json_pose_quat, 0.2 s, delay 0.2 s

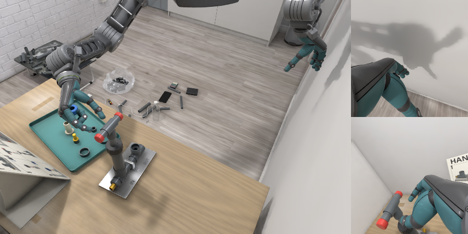R 573 -562 265, 59 63 -50, 73 -68 2, 25, tips 15 19 124, 15 74 125, 6 44 74, -10 41 66. L 556 128 317, -3 -6 -100, -8 -100 6, 96, tips 15 12 123, 21 -106 124, 4 -106 125, -13 -107 122. Base. Camera 1078 -514 766, -66 25 -71, 31 95 5
{"right": {"position": [0.573, -0.562, 0.265], "rotation": [0.192, -0.794, -0.350, -0.459], "gripper": 0.025, "thumb": [0.015, 0.019, 0.124], "index": [0.015, 0.074, 0.125], "middle": [0.006, 0.044, 0.074], "ring": [-0.010, 0.041, 0.066]}, "left": {"position": [0.556, 0.128, 0.317], "rotation": [0.030, 0.999, -0.039, -0.012], "gripper": 0.096, "thumb": [0.015, 0.012, 0.123], "index": [0.021, -0.106, 0.124], "middle": [0.004, -0.106, 0.125], "ring": [-0.013, -0.107, 0.122]}, "base": [0.000, 0.000, 0.000]}

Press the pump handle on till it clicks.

{"right": {"position": [0.571, -0.564, 0.266], "rotation": [0.192, -0.793, -0.351, -0.459], "gripper": 0.035, "thumb": [0.015, 0.010, 0.125], "index": [0.017, 0.085, 0.127], "middle": [0.005, 0.046, 0.089]}}
